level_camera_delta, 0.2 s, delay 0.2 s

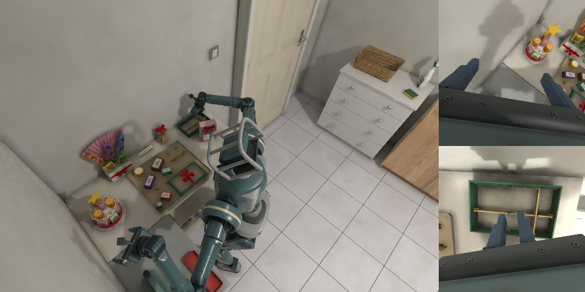R -145 1376 1311, -29 95 16, 49 0 87, 20. L -346 1059 311, -71 67 22, 30 0 96, 110. Base. Camera 1494, 2 80 60, 100 -2 0

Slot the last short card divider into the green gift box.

R450470452504468512500 L500500500 B500500500
